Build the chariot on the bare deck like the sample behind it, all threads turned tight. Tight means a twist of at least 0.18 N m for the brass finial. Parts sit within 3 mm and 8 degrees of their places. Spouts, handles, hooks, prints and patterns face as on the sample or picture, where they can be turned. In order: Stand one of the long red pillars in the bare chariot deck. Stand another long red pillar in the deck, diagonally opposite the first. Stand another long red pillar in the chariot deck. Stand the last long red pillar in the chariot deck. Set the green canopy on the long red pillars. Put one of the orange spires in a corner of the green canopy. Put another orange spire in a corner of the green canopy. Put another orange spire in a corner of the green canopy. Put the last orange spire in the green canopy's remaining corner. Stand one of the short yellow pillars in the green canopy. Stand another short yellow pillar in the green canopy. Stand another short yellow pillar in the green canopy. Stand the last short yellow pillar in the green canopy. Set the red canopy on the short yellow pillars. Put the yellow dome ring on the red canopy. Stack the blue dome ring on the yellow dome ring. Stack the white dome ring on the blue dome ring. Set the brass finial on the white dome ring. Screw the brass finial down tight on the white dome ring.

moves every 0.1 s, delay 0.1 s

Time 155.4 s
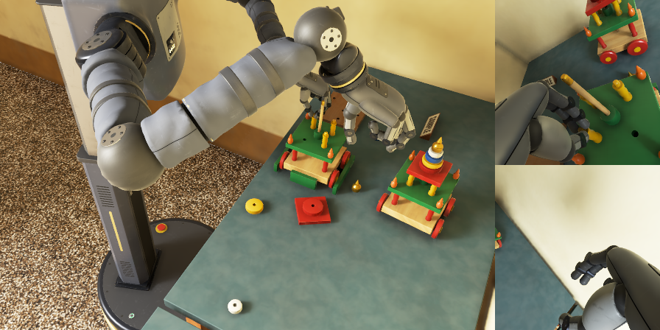C546 R552644402500600500599500485048t515516624i523578625m506579625r490540566l479539559e460627374 L548734527506600499401506513001t515461623i524446625m506443625r490458556l478458551e503685611

hold
L500501500t501493498r500499500
L500500500t500497499i500502499m500502499
L500498500t500501500i500499500m500499500r500501500
L499496500t500502500i500498500m500498500r500501500e503495501
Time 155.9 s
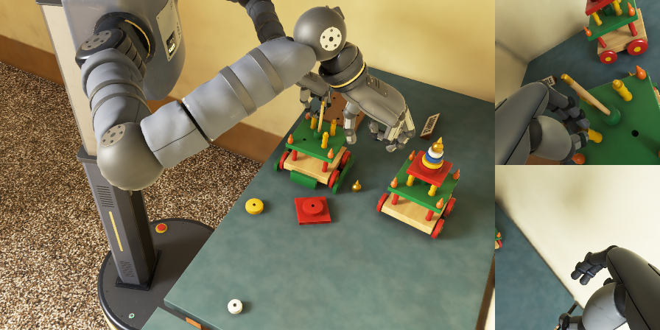C546 R552644402500600500599500485048t515516624i523578625m506579625r490540566l479539559e460627374 L548734527506600499401506513002t515461624i524446625m506443625r490457556l478458551e503685610

L500489500t500503500i500497500m500497500
L501485503t500504500i500496500m500496500
L507490517500498500500t500510500i500489500m500491500r500501502l500501501
L514499534500496499500t500509501m500492500r500501506l501502505
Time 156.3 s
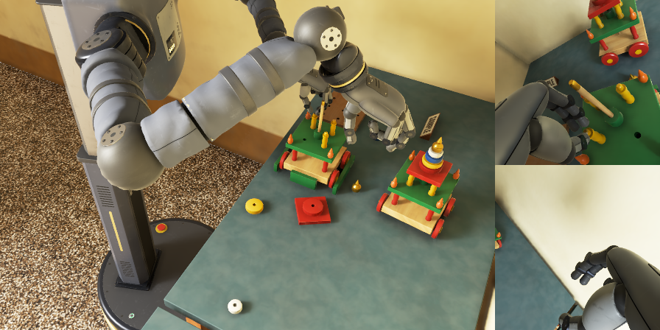C546 R552644402500600500599500485048t515516624i523578625m506579625r490540566l479539559e460627374 L548731527506600499401506513007t515464624i524443625m506440625r490458556l478458551e505683611

L518504545500494499500t500507501i500493501l500501503
L520507550500494499500l501501505
L520509550500494499500t500502500i500499500r500500502l501501504e482480526
L520511549500494498500r500500502
